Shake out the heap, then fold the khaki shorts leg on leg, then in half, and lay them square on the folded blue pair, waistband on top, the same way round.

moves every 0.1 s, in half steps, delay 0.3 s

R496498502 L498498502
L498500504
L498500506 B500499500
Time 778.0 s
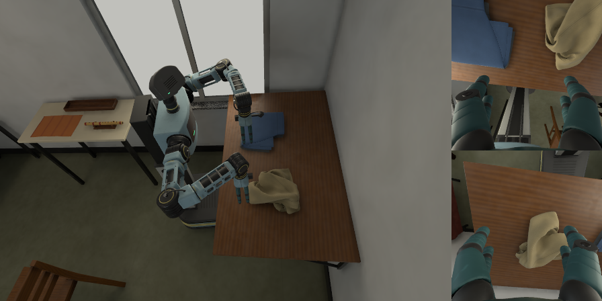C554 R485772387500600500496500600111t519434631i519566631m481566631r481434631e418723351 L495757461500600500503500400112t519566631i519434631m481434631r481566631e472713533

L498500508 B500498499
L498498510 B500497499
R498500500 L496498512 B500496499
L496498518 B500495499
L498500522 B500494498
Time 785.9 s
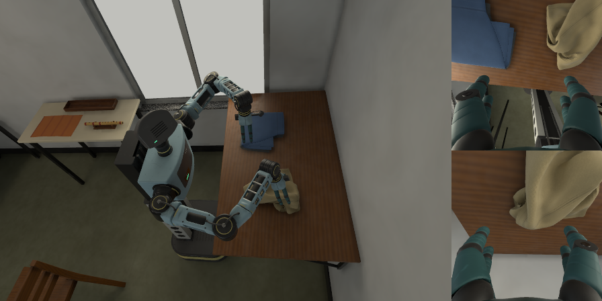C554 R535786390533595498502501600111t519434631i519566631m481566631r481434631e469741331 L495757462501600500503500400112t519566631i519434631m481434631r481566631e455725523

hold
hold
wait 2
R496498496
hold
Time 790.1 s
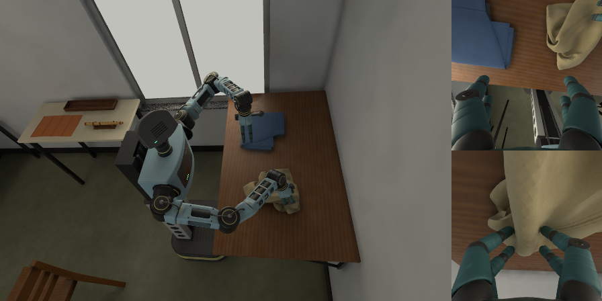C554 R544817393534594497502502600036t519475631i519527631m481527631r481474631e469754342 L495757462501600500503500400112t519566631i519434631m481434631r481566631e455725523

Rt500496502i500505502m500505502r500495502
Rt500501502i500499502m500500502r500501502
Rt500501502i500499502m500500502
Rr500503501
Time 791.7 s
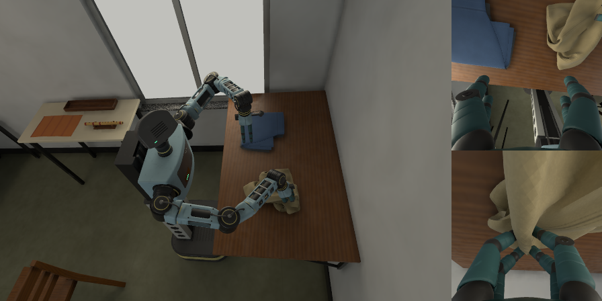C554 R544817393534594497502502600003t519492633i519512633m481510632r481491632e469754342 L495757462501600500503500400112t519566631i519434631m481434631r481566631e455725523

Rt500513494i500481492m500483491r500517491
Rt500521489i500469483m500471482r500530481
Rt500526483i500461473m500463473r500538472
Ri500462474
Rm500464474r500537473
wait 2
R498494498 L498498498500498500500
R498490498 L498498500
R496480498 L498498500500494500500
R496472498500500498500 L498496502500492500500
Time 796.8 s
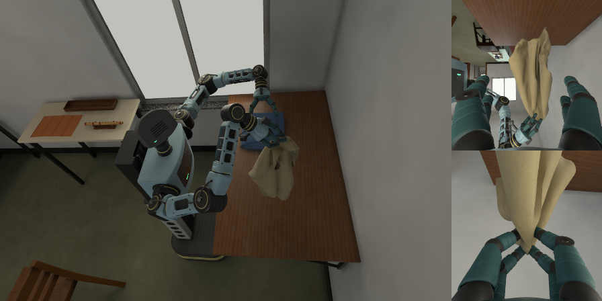C554 R526694396574567494503506600000t518495632i519511632m481509632r481493632e460699342 L517738469503542409600496501112t519566631i519434631m481434631r481566631e443734532

R496478498 L500498498492490502500
R496488498 L498498498
hold
hold
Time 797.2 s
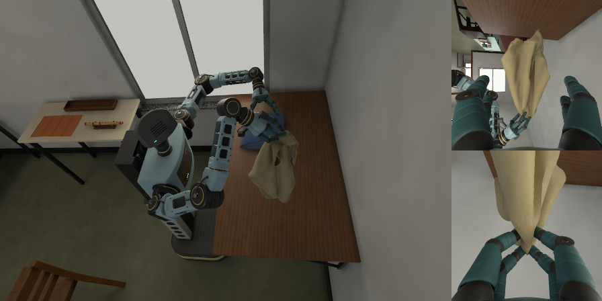C554 R526688396576565494504506600000t518495632i519511632m481509632r481493632e458697343 L518737469511535407599500511112t519566631i519434631m481434631r481566631e439735534

hold
hold
hold
L496498496
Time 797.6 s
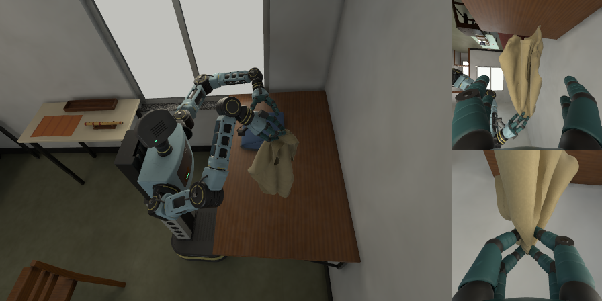C554 R526687397576565494504506600000t518495632i519511632m481509632r481493632e458697344 L518737469512534407599500513112t519566631i519434631m481434631r481566631e438735534

L494496496
hold
hold
hold
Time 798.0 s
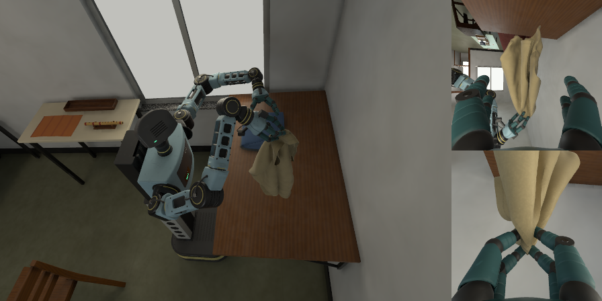C554 R526687397576565494504506600000t518495632i519511632m481509632r481493632e458697344 L518737469512534407599500513112t519566631i519434631m481434631r481566631e438735534

hold
hold
hold
hold
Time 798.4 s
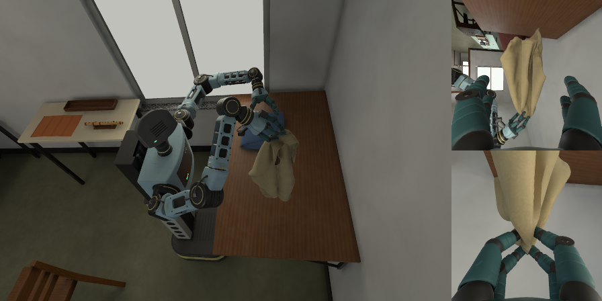C554 R526687397576565494504506600000t518495632i519511632m481509632r481493632e458697344 L518737469512534407599500513112t519566631i519434631m481434631r481566631e438735534

hold
hold
hold
hold
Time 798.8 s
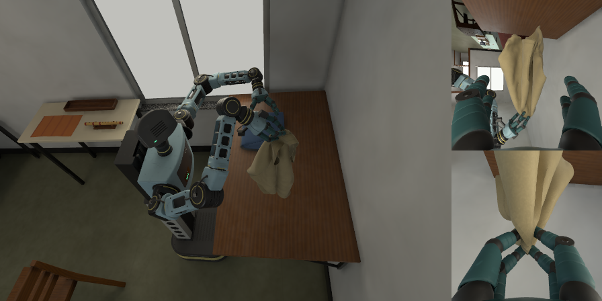C554 R526687397576565494504506600000t518495632i519511632m481509632r481493632e458697344 L518737469512534407599500513112t519566631i519434631m481434631r481566631e438735534

hold
hold
hold
hold
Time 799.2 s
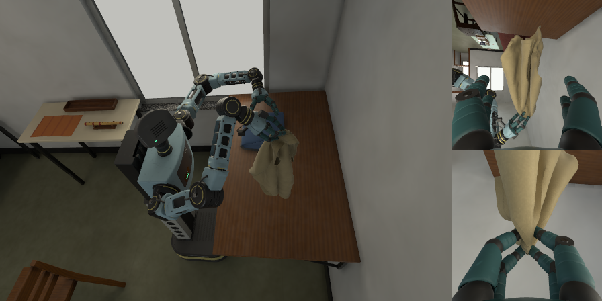C554 R526687397576565494504506600000t518495632i519511632m481509632r481493632e458697344 L518737469512534407599500513112t519566631i519434631m481434631r481566631e438735534

hold
hold
hold
hold
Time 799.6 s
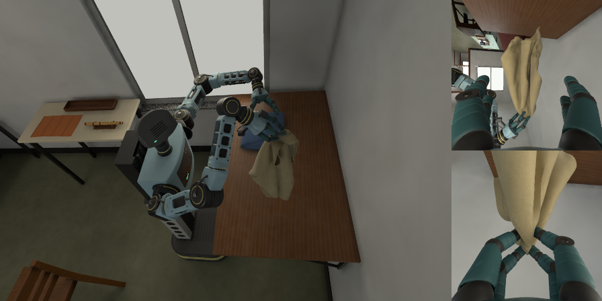C554 R526687397576565494504506600000t518495632i519511632m481509632r481493632e458697344 L518737469512534407599500513112t519566631i519434631m481434631r481566631e438735534

hold
hold
hold
hold
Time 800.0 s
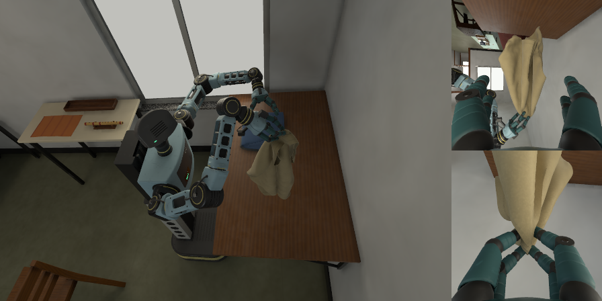C554 R526687397576565494504506600000t518495632i519511632m481509632r481493632e458697344 L518737469512534407599500513112t519566631i519434631m481434631r481566631e438735534

hold
hold
hold
hold
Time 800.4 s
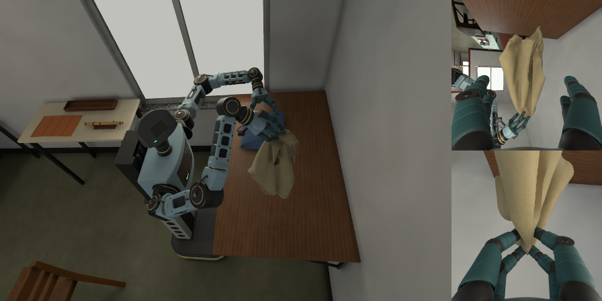C554 R526687397576565494504506600000t518495632i519511632m481509632r481493632e458697344 L518737469512534407599500513112t519566631i519434631m481434631r481566631e438735534

hold
hold
hold
hold
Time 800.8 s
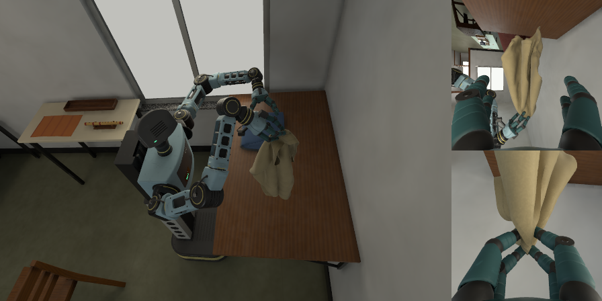C554 R526687397576565494504506600000t518495632i519511632m481509632r481493632e458697344 L518737469512534407599500513112t519566631i519434631m481434631r481566631e438735534

hold
hold
hold
hold
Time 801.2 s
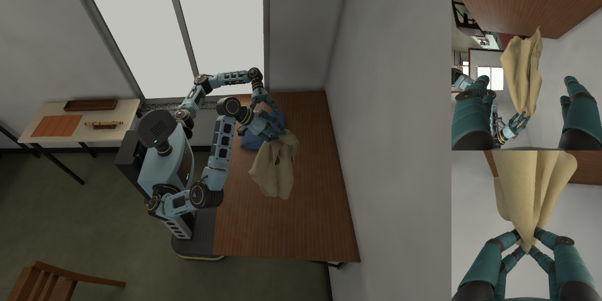C554 R526687397576565494504506600000t518495632i519511632m481509632r481493632e458697344 L518737469512534407599500513112t519566631i519434631m481434631r481566631e438735534

hold
hold
hold
hold
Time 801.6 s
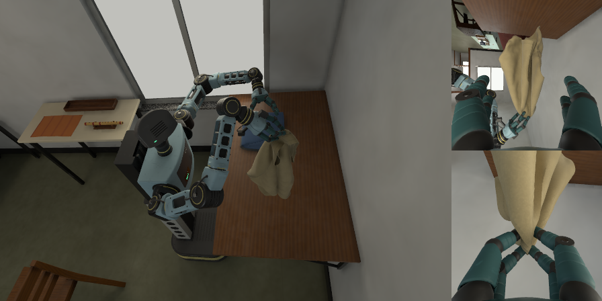C554 R526687397576565494504506600000t518495632i519511632m481509632r481493632e458697344 L518737469512534407599500513112t519566631i519434631m481434631r481566631e438735534

hold
hold
hold
hold
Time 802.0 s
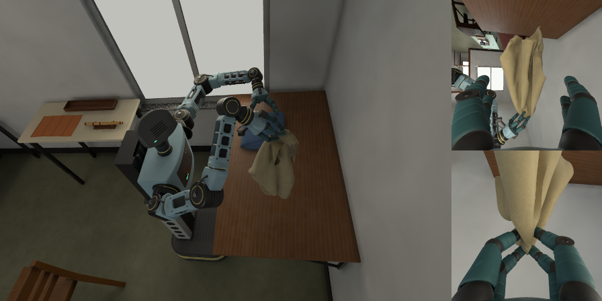C554 R526687397576565494504506600000t518495632i519511632m481509632r481493632e458697344 L518737469512534407599500513112t519566631i519434631m481434631r481566631e438735534

hold
hold
hold
hold
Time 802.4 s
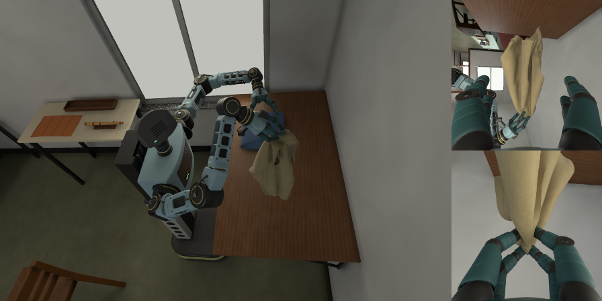C554 R526687397576565494504506600000t518495632i519511632m481509632r481493632e458697344 L518737469512534407599500513112t519566631i519434631m481434631r481566631e438735534

hold
hold
hold
hold
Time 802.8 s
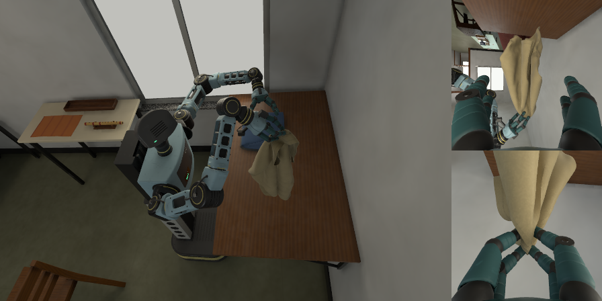C554 R526687397576565494504506600000t518495632i519511632m481509632r481493632e458697344 L518737469512534407599500513112t519566631i519434631m481434631r481566631e438735534

hold
hold
hold
hold
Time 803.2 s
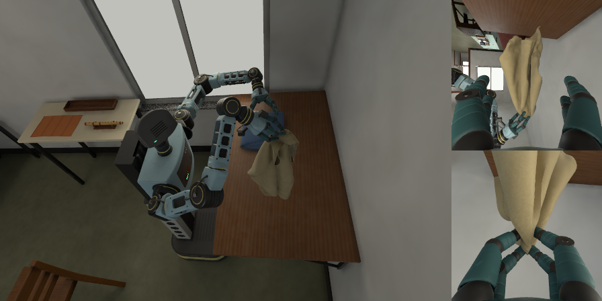C554 R526687397576565494504506600000t518495632i519511632m481509632r481493632e458697344 L518737469512534407599500513112t519566631i519434631m481434631r481566631e438735534

hold
hold
hold
hold
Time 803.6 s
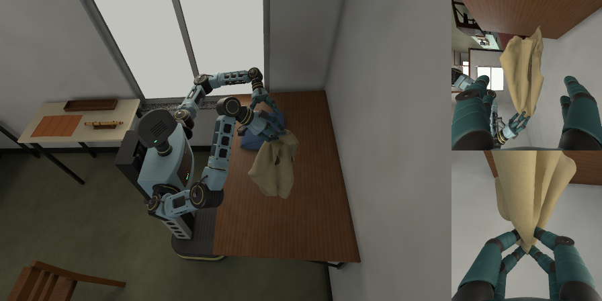C554 R526687397576565494504506600000t518495632i519511632m481509632r481493632e458697344 L518737469512534407599500513112t519566631i519434631m481434631r481566631e438735534

hold
hold
hold
hold
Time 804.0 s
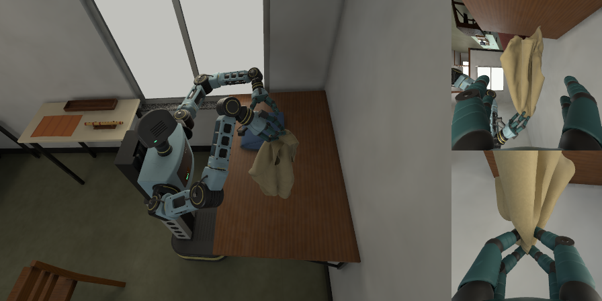C554 R526687397576565494504506600000t518495632i519511632m481509632r481493632e458697344 L518737469512534407599500513112t519566631i519434631m481434631r481566631e438735534

hold
hold
hold
hold
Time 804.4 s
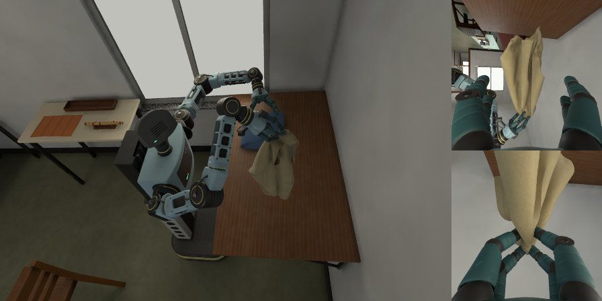C554 R526687397576565494504506600000t518495632i519511632m481509632r481493632e458697344 L518737469512534407599500513112t519566631i519434631m481434631r481566631e438735534

hold
R496498498498496500500
R496498498494492500500
R496498498486486502500
R494498498482480504500
R494500498476474506500
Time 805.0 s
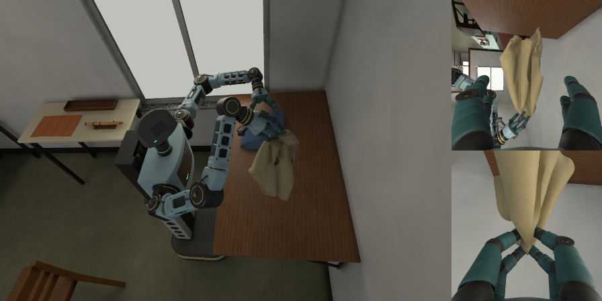C554 R526687397576565494503506600000t518495632i519511632m481509632r481493632e458697344 L518737469512534407599500513112t519566631i519434631m481434631r481566631e438735534

R494500498470470506500
R494500496466466506500
R494500498466464508500
R494500498466464508500
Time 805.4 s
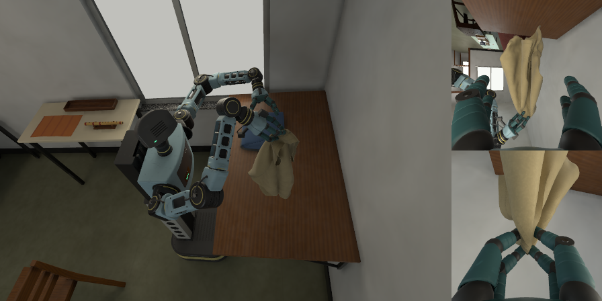C554 R525687397575566496491517598000t518495632i519511632m481509632r481493632e458696343 L518737469512534407599500513112t519566631i519434631m481434631r481566631e438735534

R494500498466464508500
R494500498466464508500
R492500498466462508500t500525484
R492498498466462508500
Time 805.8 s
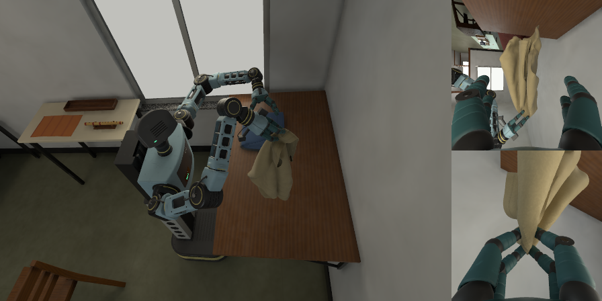C554 R525687397573568497472534590000t519495632i519511632m481509632r481493632e457696343 L518737469512534407599500513112t519566631i519434631m481434631r481566631e438735534

R492500500466464508500
R494500500464464506500
R494500500464464506500
R494500498466464508500
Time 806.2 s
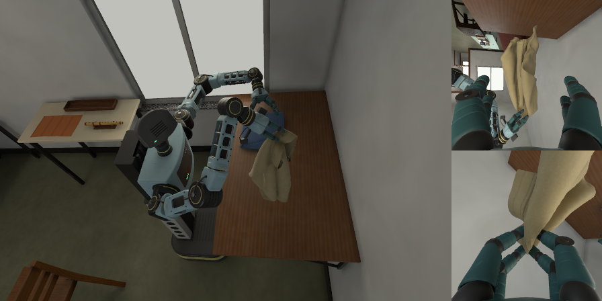C554 R525688397571571499455546576000t519495632i519511632m481509632r481493632e457695343 L518737469512534407599500513112t519566631i519434631m481434631r481566631e438735534

R494500498466464508500
R494500498466464508500
R494500498464462508500
R494500500464462508500
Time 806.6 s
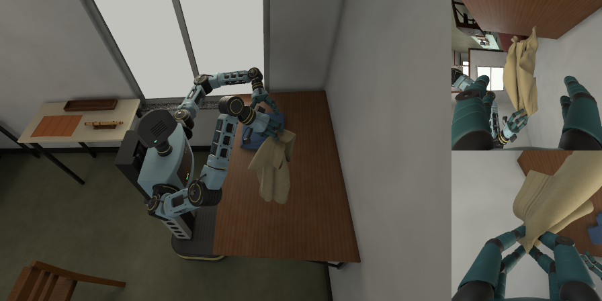C554 R524688397568573499438558552000t519495632i519511632m481508632r481493632e457694345 L518737469512534407599500513112t519566631i519434631m481434631r481566631e438735534

R494500500466462508500
R494500500466464508500
R494500498466464506500
R492500498464464506500
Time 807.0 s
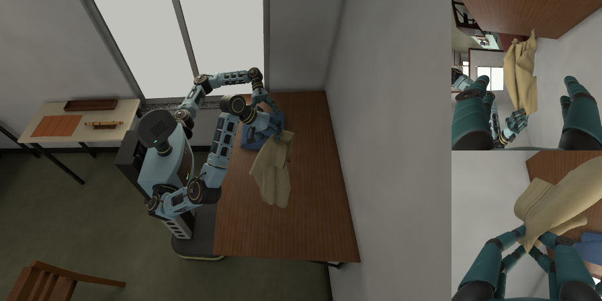C554 R524689397565576498427563526000t519495631i519511632m481508632r481493632e456694347 L518737469512534407599500513112t519566631i519434631m481434631r481566631e438735534

R494500498464462506500
R494500500466462506500
R494500500468460506500
R492500498470460506500
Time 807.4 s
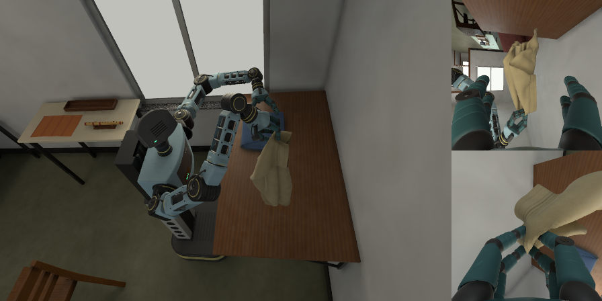C554 R523689397563578496422563499000t519495631i519511632m481508632r481493632e456693349 L518737469512534407599500513112t519566631i519434631m481434631r481566631e438735534

R492500498470460506500
R492500498472458506500
R494500498472458504500
R494500498472458504500
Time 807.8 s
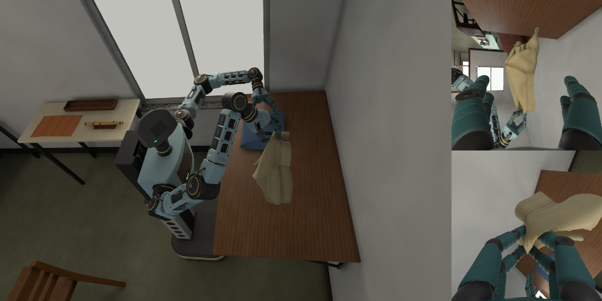C554 R523689398561579496423557471000t519495631i519511632m481508632r481493632e455693350 L518737469512534407599500513112t519566631i519434631m481434631r481566631e438735534

R494500498470458504500
R494500498470458504500
R494500498470458506500
R492500498470458506500
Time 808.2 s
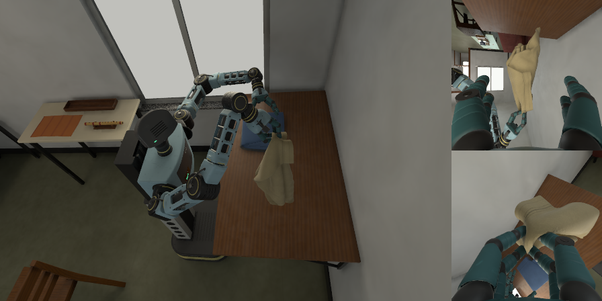C554 R523690398560580497432549446000t519495631i519511632m481508632r481493632e455693349 L518737469512534407599500513112t519566631i519434631m481434631r481566631e438735534

R492500500470458504500
R492500500472458504500
R494500498472458504500
R494500498472458504500
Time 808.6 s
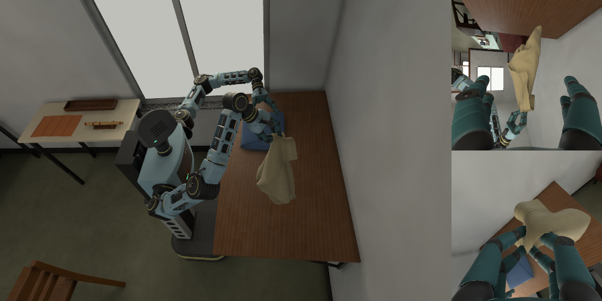C554 R522690398558582497446536424000t519495631i519511632m481508632r481493632e455692350 L518737469512534407599500513112t519566631i519434631m481434631r481566631e438735534

R494500498470458504500
R494500500470458504500
R494500500470458504500
R492502500470458504500
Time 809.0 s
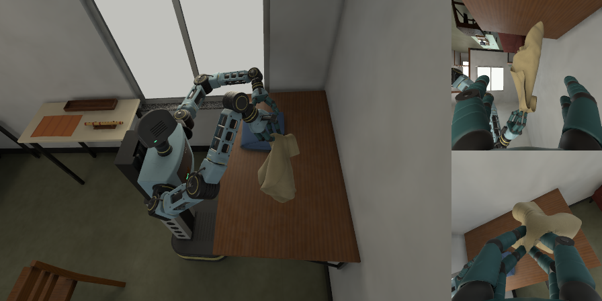C554 R522691398556583498465522409000t519495631i519511632m481508632r481493632e455692350 L518737469512534407599500513112t519566631i519434631m481434631r481566631e438735534

R492502498470458504500
R494502498472458506500
R494500498472460506500
R494500498474464504500
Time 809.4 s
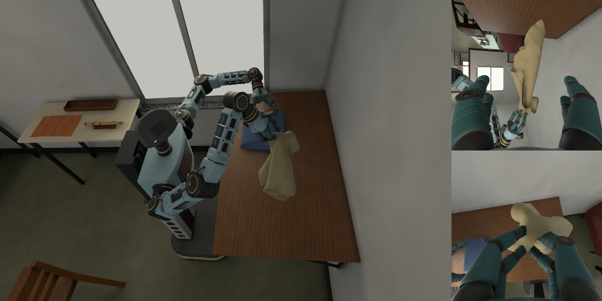C554 R521691399555583497487505401000t520495631i519511632m481508632r481493632e455692351 L518737469512534407599500513112t519566631i519434631m481434631r481566631e438735534

R494500498476468502500
R494500498482474502500
R494498498486480502500
hold
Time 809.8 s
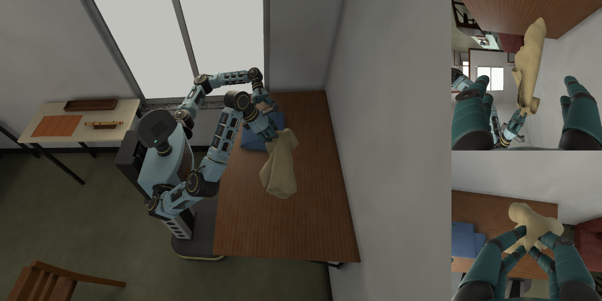C554 R521692399553585496508490401000t520495631i519511632m481508632r481493632e455692352 L518737469512534407599500513112t519566631i519434631m481434631r481566631e438735534

R496498498496494500500
R496498498
hold
hold
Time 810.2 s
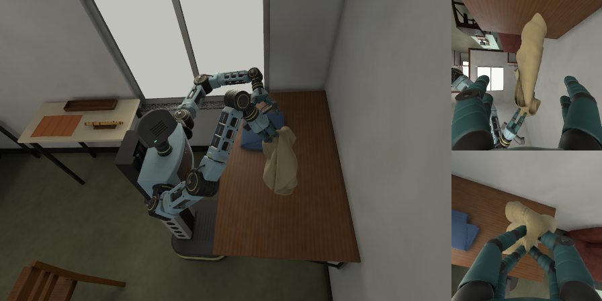C554 R521692399553585495519483403000t520495631i519511632m481508632r481493632e455692353 L518737469512534407599500513112t519566631i519434631m481434631r481566631e438735534

hold
hold
hold
R494498496
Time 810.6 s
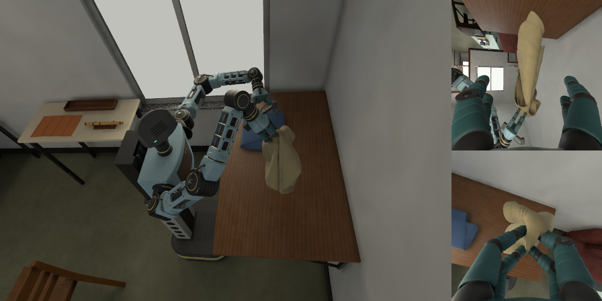C554 R521692399553585495520483403000t520495631i519511632m481508632r481493632e455692353 L518737469512534407599500513112t519566631i519434631m481434631r481566631e438735534

hold
hold
hold
R496498498
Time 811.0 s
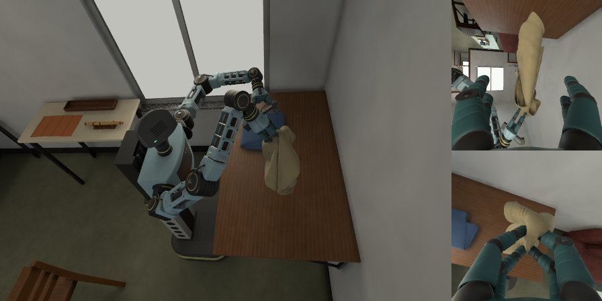C554 R521692399553585495519483403000t520495631i519511632m481508632r481493632e455692352 L518737469512534407599500513112t519566631i519434631m481434631r481566631e438735534

hold
hold
hold
hold
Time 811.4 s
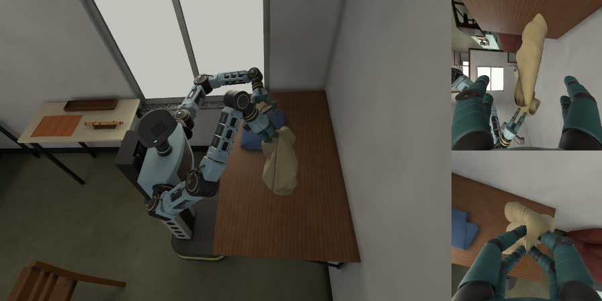C554 R520692399553585495519483403000t520495631i519511632m481508632r481493632e455692352 L518737469512534407599500513112t519566631i519434631m481434631r481566631e438735534

hold
hold
hold
hold
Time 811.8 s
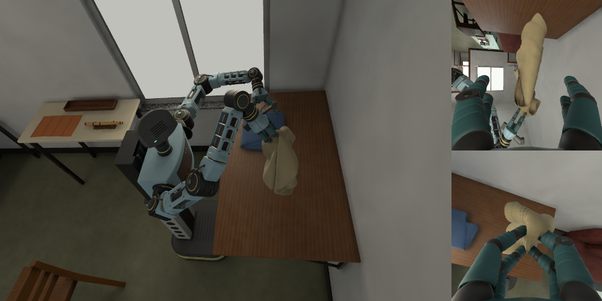C554 R521692399553585495519483403000t520495631i519511632m481508632r481493632e455692352 L518737469512534407599500513112t519566631i519434631m481434631r481566631e438735534

hold
hold
hold
L492500492t500498501i500503501m500503501r500497501
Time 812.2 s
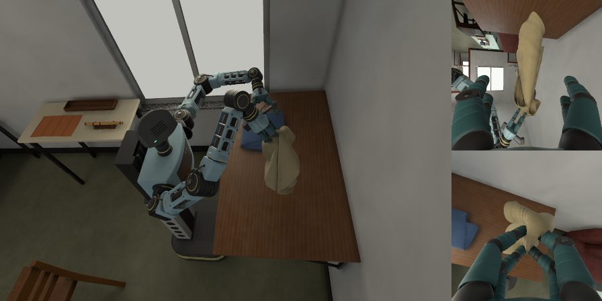C554 R521692399553585495519483403000t520495631i519511632m481508632r481493632e455692352 L518737469512534407599500513112t519566631i519434631m481434631r481566631e438735534

L484500484498498500500t500494502i500509503m500509503r500491503
L476502476496496498500t500498500i500504501m500504501r500496501
L470504468494492498500t500492502i500512503m500512503r500488503
L462504458492490498500t500498499i500501498m500501498r500499498
L458506450490490498500t500498499
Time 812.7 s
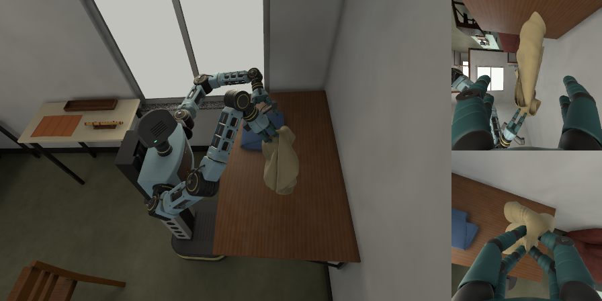C554 R521692399553585495519483403000t520495631i519511632m481508632r481493632e455692352 L517737468512534407599500513108t519563632i519438633m481438633r481562633e436735535

L454506444488488498500t500500498i500498497m500498497r500502497
L456506442488488498500t500497499i500502499m500502499r500498499
L458506440488488498500t500496500i500504500m500504500r500496500
L462506440488488496500t500494500i500505500m500505500r500495500
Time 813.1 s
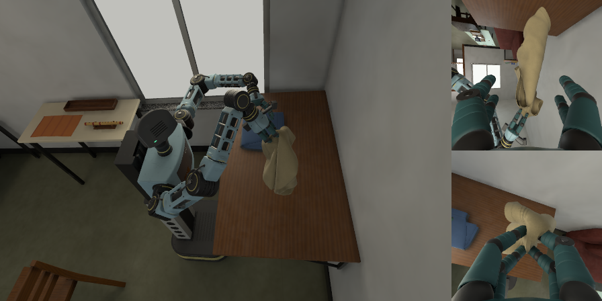C554 R520692399553585495519483403000t520495631i519511632m481508632r481493632e455692352 L512738461518529406598499518101t519559632i519442632m481442632r481558632e429736537

L468506438488488496500t500495500i500505500m500505500r500495500
L472504438488488496500t500491500i500510500m500510500r500490500
L476504438490488498500t500495501i500509501m500509501r500491501
L480502438490488498500t500487500i500520500m500520500r500480500
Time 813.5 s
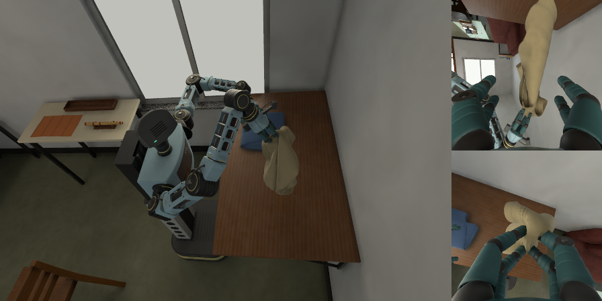C554 R520692399553585495519483403000t520495631i519511632m481508632r481493632e455692352 L506739452525523406597499525092t519554631i519446631m481446631r481554631e424736538

L486502438490488498500t500496500i500504500m500504500r500496500
L492502436490488496500t500493499i500503499m500503499r500497499
L496502434492488496500i500502499m500502499r500498499
L498502434492488498500t500495500i500504500m500504500r500496500
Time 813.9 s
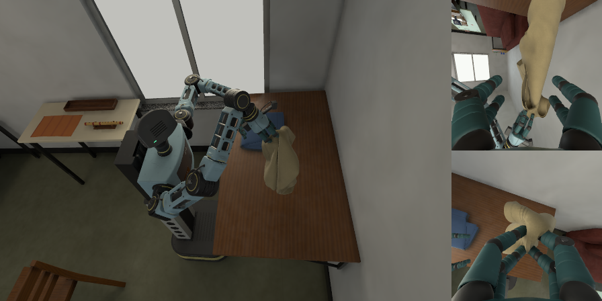C554 R520692399553585495519483403000t520495631i519511632m481508632r481493632e455692352 L503740442531517407595500532066t519542632i519460632m481460632r481540632e424737538

L498500434494488498500t500495500i500505500m500505500r500495500
L498500434494490498500t500495500i500505500m500505500r500495500
L496498438494490496500t500495500i500505500m500505500r500495500
L496498444494492496500t500495500i500505500m500505500r500495500
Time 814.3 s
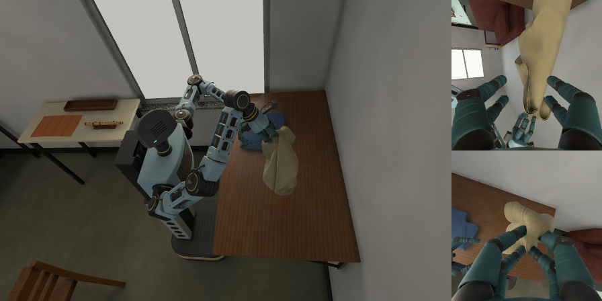C554 R521692399553585495519483403000t520495631i519511632m481508632r481493632e455692353 L503740432538512408592500538059t519537631i519462631m481462631r481538631e430737537

Re498500502 L496496454t500495500i500505500m500505500r500495500e540466484
L496496466496496498500t500498500i500503500m500503500r500497500e528454486
L498498480t500493499i500511498m500511498r500489498
Lt500499500i500501500m500501500r500499500
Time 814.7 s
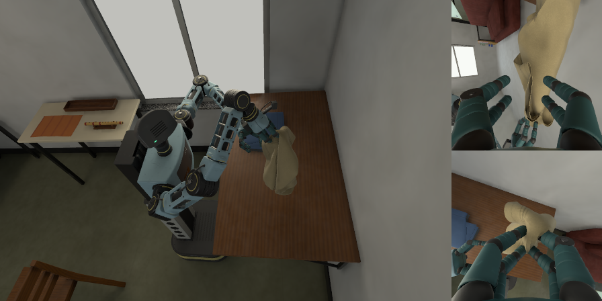C554 R521692399553585495519483403000t520495631i519511632m481508632r481493632e455692353 L503740423543508410590500543047t519531631i519468631m481468631r481532631e437736535

Lt500495499i500507499m500507499r500493499
Lt500502501i500498501m500498501r500502501
Lt500502500
hold
